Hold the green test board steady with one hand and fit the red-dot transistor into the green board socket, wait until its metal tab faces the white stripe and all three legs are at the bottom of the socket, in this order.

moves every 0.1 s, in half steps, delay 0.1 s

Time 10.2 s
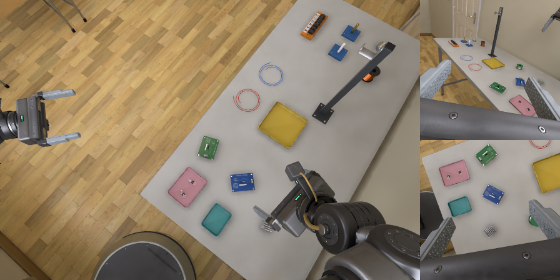C572 R540651271475590536571491570110e504570222 L417656322597507523523505403110e309678267

hold
R500494500 L500494500
R500482500e500482500 L500482500e500482500
R500466500e500466500 L500466500e500466500
R502452499e500454500 L499452498e498454501
R500446497e500452497 L500446497e498450504
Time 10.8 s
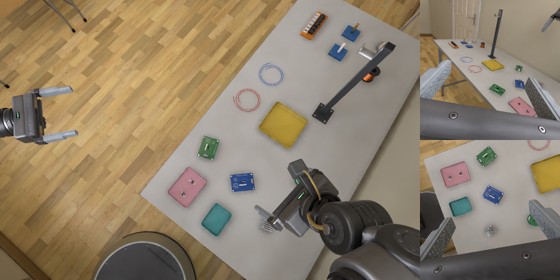C572 R540645271475590536571491570110e504565222 L417650322597507523523505403110e309672267

R500446500e500452497 L502448499e498452504
R500456500e500456500 L500456500e501458502
R500460500e500458500 L500460500e502460499
R500460500e500458500 L500460500e502458499
R500458500e498458501 L500458500e502458499
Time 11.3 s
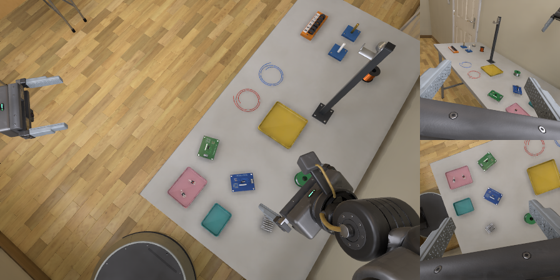C572 R540633271475590536571491570110e504553222 L417638322597507523523505403110e309661268

R502466499e501462504 L500466500e500460494
R499482498e501476504 L500482500e500476494
R500496500
L500500500
hold
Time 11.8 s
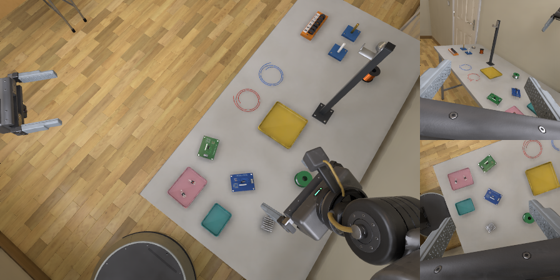C572 R540629271475590536571491570110e504548222 L417634322597507523523505403110e309655267

hold
hold
R509510511506494495500e507502499
R520526527511486488488e515510503
R540550550520476478500e523534515
R558568572530468467477e526558525
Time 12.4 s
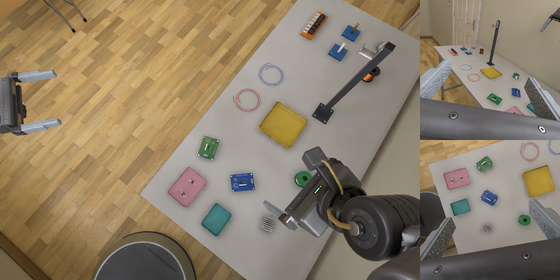C572 R542632274478589539566484574110e507551223 L417634322597507523523505403110e309655267

R573582590535460455500e528580534
R581586599537454445465e528596536
R584586599536450438500e527608535
R583582595535450433460
R577570584531454432500
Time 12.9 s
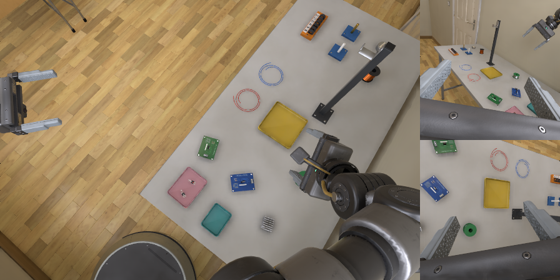C572 R561653297496581559517442580081e515575231 L417634322597507523523505403110e309655267

R570564574526456431478
R563558565520456431500
R558552556514458430488
R550548547510458428500
R542544538506460430500
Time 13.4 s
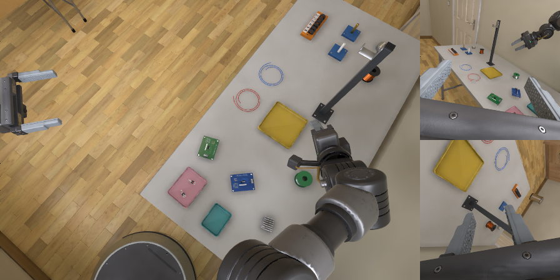C572 R578668314513566574451440563040e521600232 L417634322597507523523505403110e309655267

R532540528500460432500
R525536521497460432500
R517532511493460433500e502550493
R511530507491460434500
R505528503487460432500
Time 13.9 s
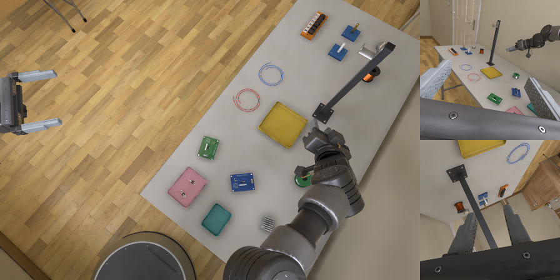C572 R585678320522558579408484537040e522616230 L417634322597507523523505403110e309655267

R498528504486458434500
R497524505484460432500
R494524505484460435500
R488522505483460436500
R491520502484462438500
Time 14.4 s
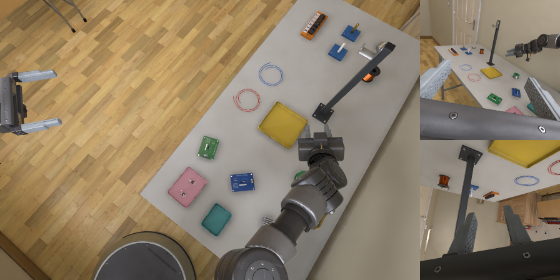C572 R584685321525555580409542500040e517626230 L417634322597507523523505403110e309655267

R487516503484462438500
R485516504481462437500e464550494
R481510506481462437500e462558493
R478510505481460437500e467560486
R479506502481460437500e473560481
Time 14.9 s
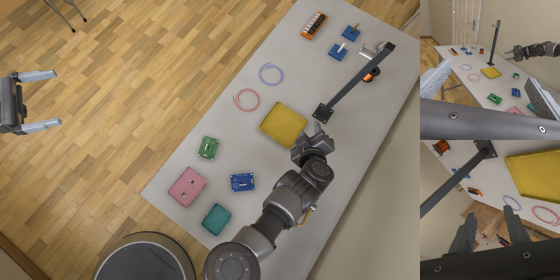C572 R580689322528553580451579464040e509638229 L417634322597507523523505403110e309655267

R474506504480458439500e484564472
R466506503478454440500e493562467
R459510501479452442500e499560464
R449512501480450446500e506554461
R443512501480446449500e518546459
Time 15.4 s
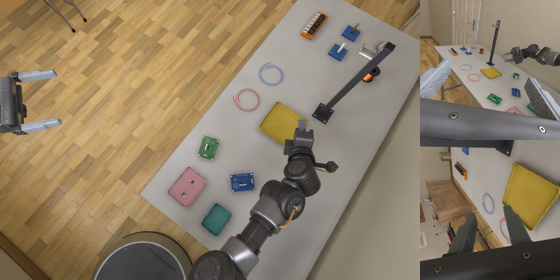C572 R571691323524555580515579441040e507653220 L417634322597507523523505403110e309655267

R433512499481442450500e529540457
R425516498483438452500e539530456
R415520493485436455500e536522465
R410518490485432458500
R400516487489428459500
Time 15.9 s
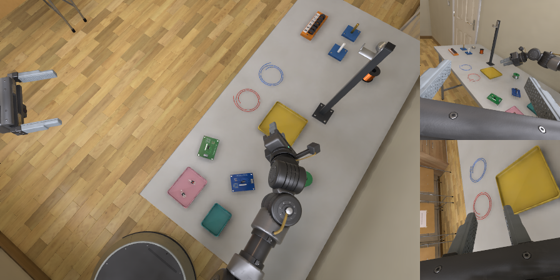C572 R552695323507561579573550454040e513661211 L417634322597507523523505403110e309655267

R392512484492424462500e523496491
R384514477497420466500
R382508472501416467500e528482500
R377506466504414471500e527478504
R378500461508416475500e525472511
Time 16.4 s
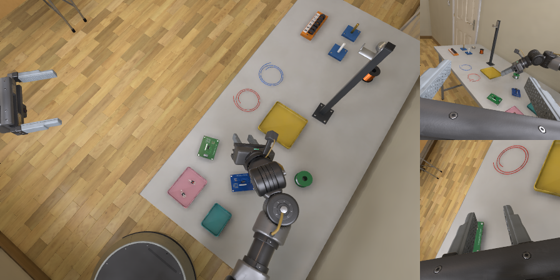C572 R523699317476567570597519515040e518659209 L417634322597507523523505403110e309655267

R392496463510426481500e519474510
R409492467514436486500e521474509
R435492476512452490500e522476508
R460492484509468495500e518480506
R481492493504484499500
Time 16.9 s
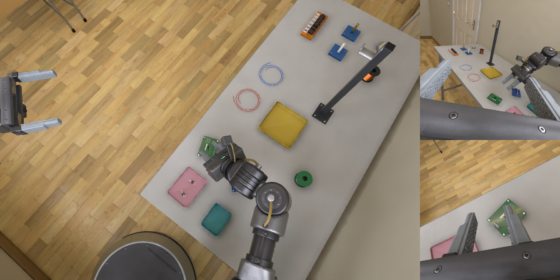C572 R499699309452568556577501564040e523655211 L417634322597507523523505403110e309655267

hold
hold
R501496502
hold
hold
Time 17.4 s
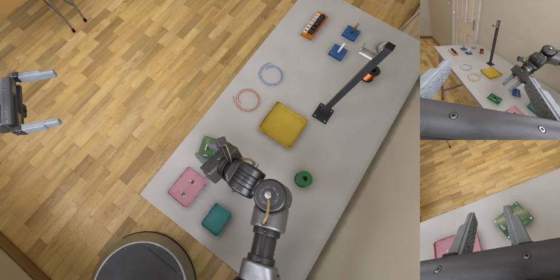C572 R498698309450567555574500568040e523654211 L417634322597507523523505403110e309655267

hold
R501498502
hold
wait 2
R498504494500496500500 L510510494503500503460
R492508488500492500500 L521522488504500507460
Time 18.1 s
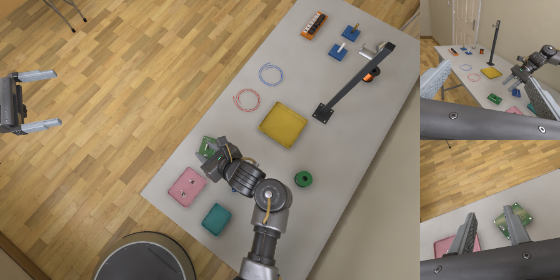C572 R498698308449567554573500568040e523654211 L418634322597507523523505403106e309655267

R490512482500490500500e510498494 L534538482508502512460
R489516478500488500500e513498494 L545550475510502515460
R487520472500484500500e513496494 L555562469514502520460
R480524467499480498500e512494495 L561570464515502524460
R478528461499478498500e512494495 L564576461513502525500
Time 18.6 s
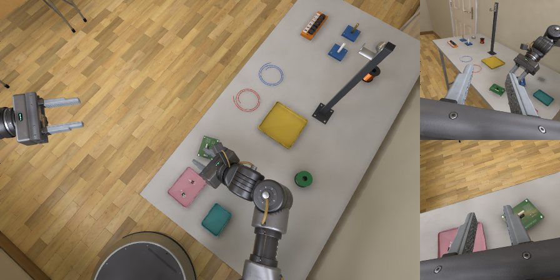C572 R494703303443567548564500577040e526653210 L430648316595519523519518404034e315660270

R477532457499476498500e510494497 L566578460513502525500
R477534457500474500500e509492498 L567578462516502525500
R478534458500476500500e508492501 L567578462516502525500
R483536465499482498500e506496498 L567576462516502525500
R488538471499488498500e505500496 L566576463515502527500
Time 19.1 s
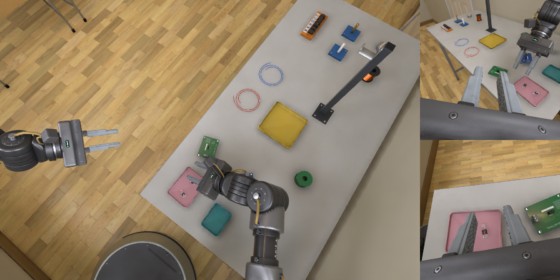C572 R489711292436568535548500588040e528652209 L447668306590536525512535407023e331671272

R492536478e506504498 L564574464513502525500
R497534484e505506496 L560572465514502522500
R498528488e503504495 L552560469512502521500
R499524490500500500500e502502496 L542548475510500518500
R498516494e502500499 L527534482508500512500
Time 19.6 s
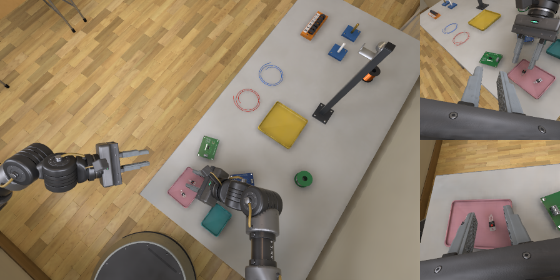C572 R488719288435568533545500589040e529653207 L461684298582550529503547412023e350682266

R499510496e506500500 L517524489504500507500
R499504498 L506512495
hold
L500500500500500500500
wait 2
R498502501500500500478
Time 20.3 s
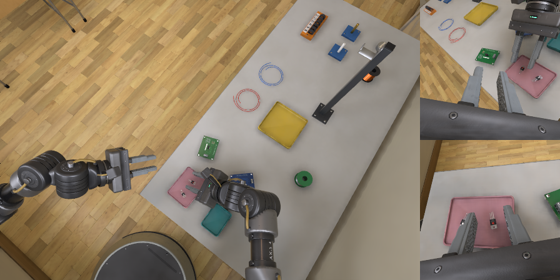C572 R487721288435568533545500589040e529653207 L463687296580552530501549413023e353685263

R498504501
R497508500
R497510500e501496507
R496510501e500494506
R498510501500500500500e500494506
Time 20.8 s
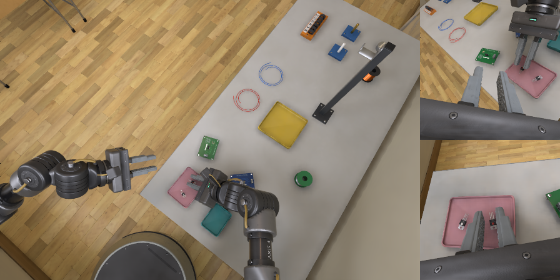C572 R487723288435568533545500589018e529652208 L463687296580552530501549413023e353685263

R498510501e495496507
R498510501e497498505
R498508501e498498504
R497508500e501498502
R500508500e501496504
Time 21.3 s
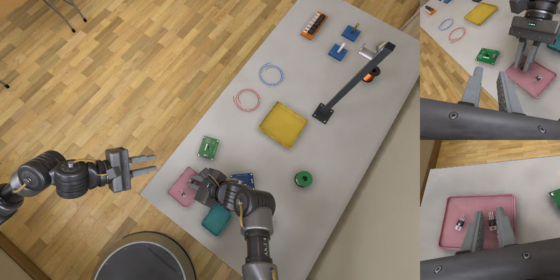C572 R486725289435568533545500589018e528651209 L463687296580552530501549413023e353685263

R502508499e500498503
R500506500e500498503
R500506500e500496503
R500506500e501494504
R500506500e500496503
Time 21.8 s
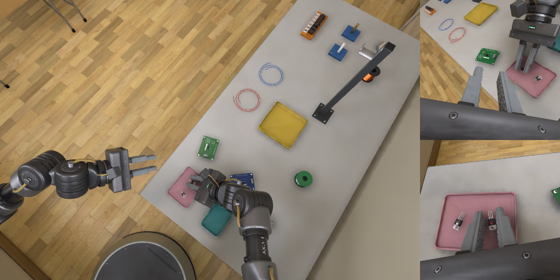C572 R486727289435568533545500589018e528650210 L463687296580552530501549413023e353685263

R500500500e500502500
hold
R500500500
hold
hold
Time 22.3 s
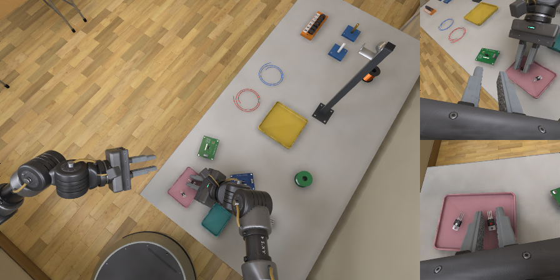C572 R486727289435568533545500589018e528650210 L463687296580552530501549413023e353685263

hold
R500500500500500500482
hold
hold
hold
hold
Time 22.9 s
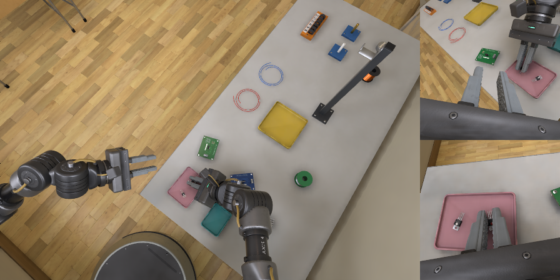C572 R486727289435568533545500589009e528650210 L463687296580552530501549413023e353685263

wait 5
R499500498
hold
hold
hold
R500486500
R500470500498500501500
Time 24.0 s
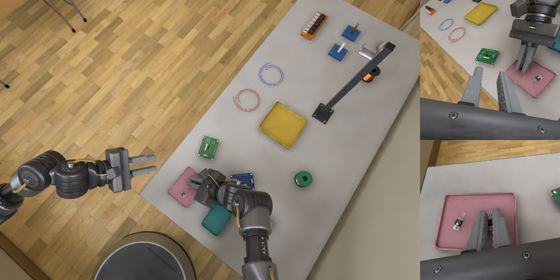C572 R486726288435568533545500589009e529650209 L463687296580552530501549413023e353685263

R501452502495504504500
R500446503490510506500
R498456507481522511500
R496474511472532516500
R495486512466538518500
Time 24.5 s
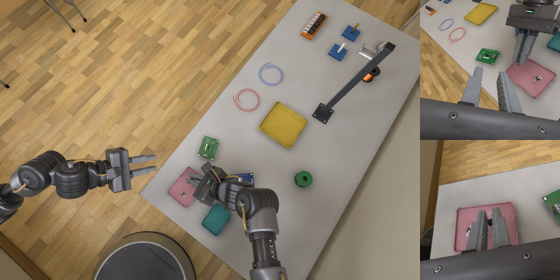C572 R486716290434568534557515581009e533648208 L463687296580552530501549413023e353685263

R494490515464540520500
R496490514464540520500
R496488514464540520500
R496488514464542520500
R496488514464542520500
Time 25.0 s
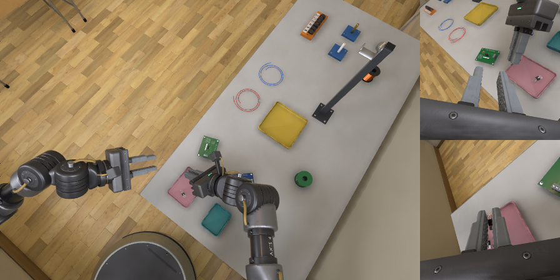C572 R485713294435567536575548546009e530649210 L463687296580552530501549413023e353685263

R498490513464540520500
R496488514464540520500
R495488512463540518500
R496488514463540518500
R496490514464540520500
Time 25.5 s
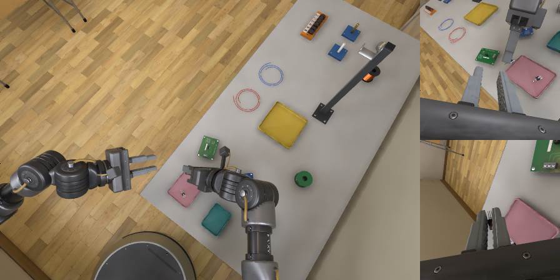C572 R484710297436568537573568500009e526650212 L463687296580552530501549413023e353685263

R496490514464540520500
R496490511464540520500
R498488513464540520500
R496488514464540520500
R496488514466540518500 L501500502
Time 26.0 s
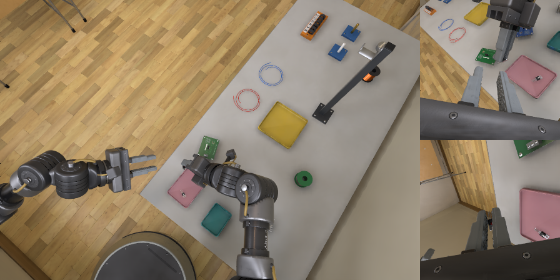C572 R483707300438568538552573455009e523650214 L463687296580552530501549413023e353685263

R496488514465540517500 L510506505
R498488513464540520500 L521514506
R496488514464540520500 L535522510
R496490511466538518500 L543528516
R496490511472532516500 L544528518e531504500
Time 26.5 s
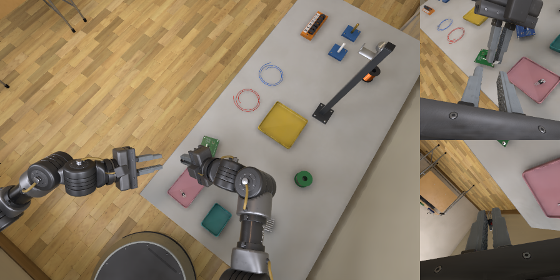C572 R482704304440570538518559421009e519648218 L469691299580552530501548413023e359687261

R498492507476526512500 L540526516e510488533
R498496504484518509500 L529520512e496480545
R498498504490512506500 L518514509e496484535
L508506504e499490517
L503502500e498496507
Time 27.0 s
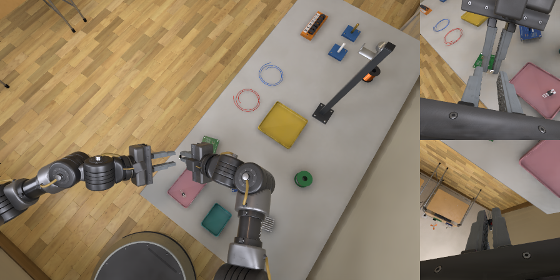C572 R482703305440570538501548412009e518647219 L476696302580552530501548413023e360684268

hold
hold
hold
L511504501502498499496e493484529
L517512504504496499500e490468553
L516514507e494470549
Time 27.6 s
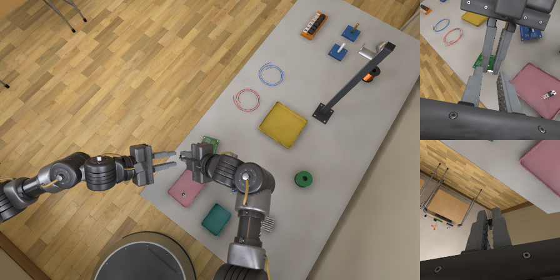C572 R482703305440570538501549413009e518647219 L478697301580551531502549413023e359681273

R500500500 L514512507e503484529
L515508506e510492515
L514506504e511496509
L508504501e507498505
Le501500502
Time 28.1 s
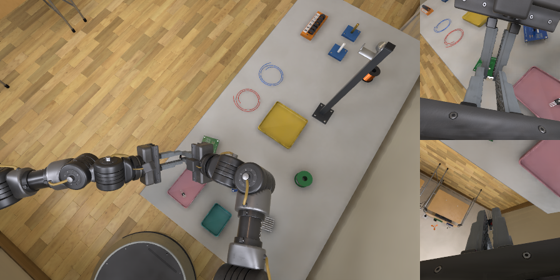C572 R482703305440570538501549413009e518647219 L482699303580551532503550414019e361678278

hold
L500500500500498500481
hold
hold
hold
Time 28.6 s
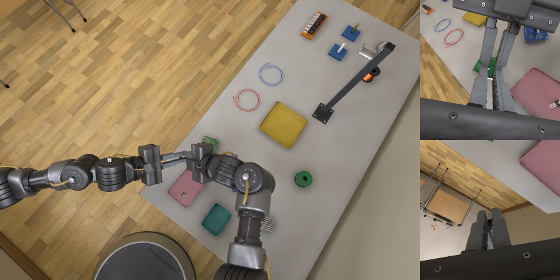C572 R482703305440570538502548413009e518647219 L482699303580551533504550414009e361679277

hold
hold
R500500500500500500514
R500500500500500500513
hold
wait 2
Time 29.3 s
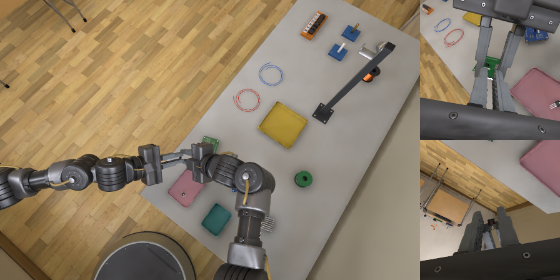C572 R482703305440570538502548413022e518647219 L482699303580551533504550414009e361679277

hold
R505492496
R515482490
R529466481
R541452474
R549446469502498493500e558488469 L500500500
R550452463506494482500e568482463
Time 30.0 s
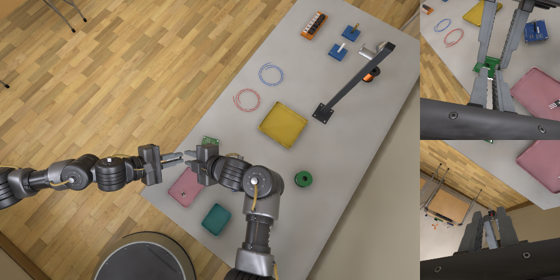C572 R488696301440571538502549413022e526647214 L482700303580551533504550414009e361679277

R536472465513488468540e564482461
R516500473518482459540e551482467
R502522480521478451540e536484477 L503498503498502501500
R499528483520478446540 L506498508494504502500
R497528484522480445534 L516498516490508503500
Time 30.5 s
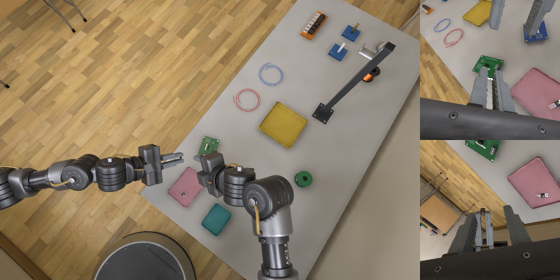C572 R494694294461582542531555422055e538643207 L482699303580551532503550413009e362678279

R498526486523480447500 L522498520484512506500
R498526486521480448500 L529496528478514508500
R498524486521480448500e495522488 L534494531472518510500
R497524487523478447500e493528485 L538494536469520513500
R498524486523480447500 L537494537468520514500
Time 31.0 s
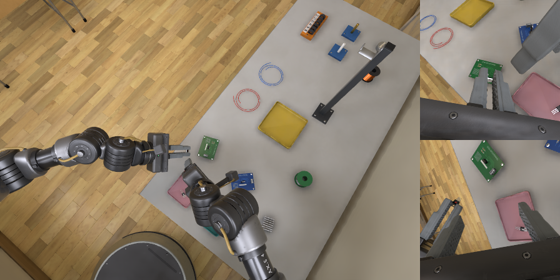C572 R493700290493584554567544441081e537648204 L489698310579560513490534406009e375668292

R498522486523480447500 L537492537468520514500
R496520485523480447500 L537492534468520514500
R496520493521480448500 L536502530471518512500
R497524500521480448500e508448535 L537520522477514509500
R506530519518484456500 L532540513485508507500
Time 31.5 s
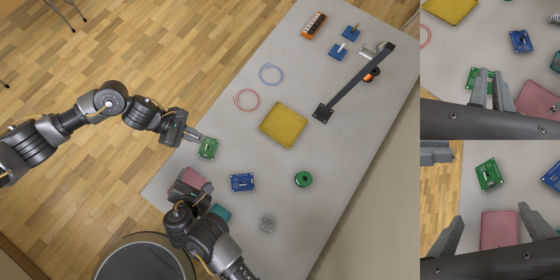C572 R493706288518569570591515461081e538646204 L499698318571568482471505404009e397652302

R516536544514488470500 L525552505
R520538564507492484500 L516550500
R523536570 L510538497
R520532567502500499500 L506520498
R519532563
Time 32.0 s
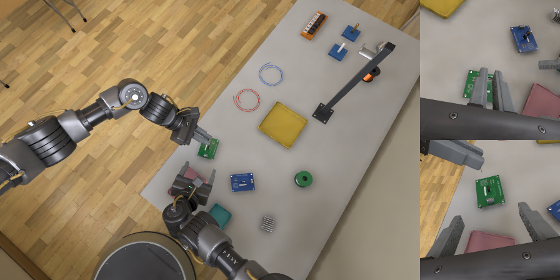C572 R497715301525559577595499469081e530640216 L504709319569568477469500405009e406650300

R514526554 L500502500
R511520538
R505512522
hold
hold
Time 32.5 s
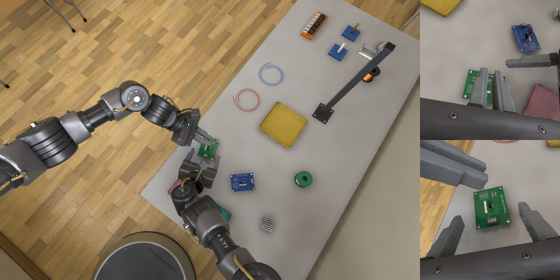C572 R500720311526559577595499469081e524642219 L504709319569569478469500405009e406650300

hold
R501510502500500500493
R502520506
R501526507
R499524508501500502500 L500502500
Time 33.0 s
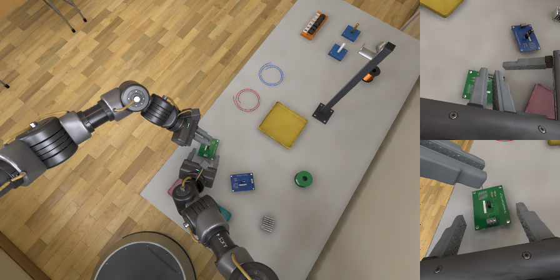C572 R501722312525559577595499469074e522644219 L504709319569569478469500405009e406650300

R500522503 L500512497
R500516500500500500479 L502522496499502498500
R500508500 L500526497
R500504500 L502522499
L500520497
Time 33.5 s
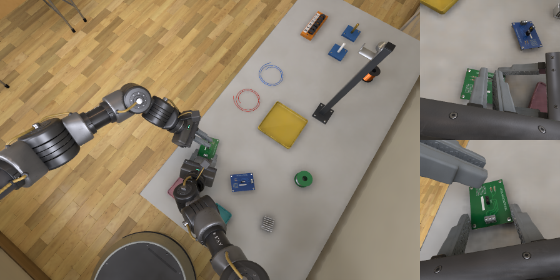C572 R501726313525559577595500469059e520646219 L504713318570568477468500405009e408650299

L499518498
R500502500498500501492 L500516500
L501512502
hold
L500502500
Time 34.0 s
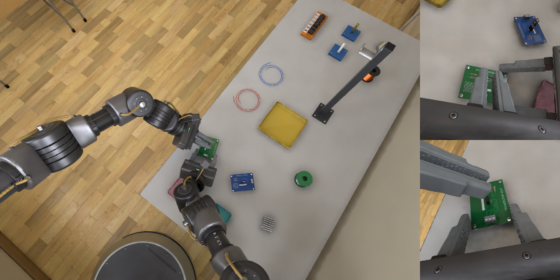C572 R501726313525559577595500469059e520646219 L504717318570568477468500405009e410651298

hold
hold
hold
L498504501e498494504
L500506503e498492504
L500504503e500494503
